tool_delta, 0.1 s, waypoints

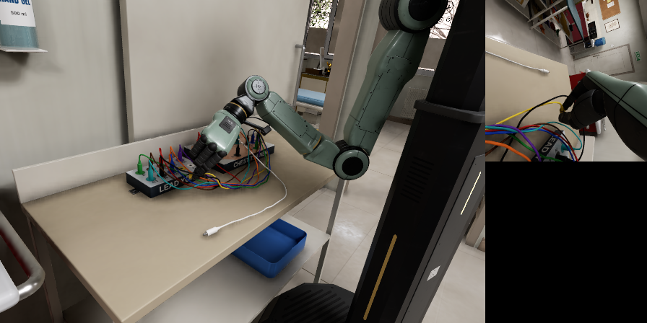R -83 330 673, -55 83 0, -11 -7 -99, 0, tips 18 43 149, 21 70 151, 8 54 77, -13 51 69. Base. Camera 424, 4 40 92, 100 -9 0

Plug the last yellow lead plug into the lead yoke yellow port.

R495491485514511525500t502510497i501492497m500500500r500500500 B501500500
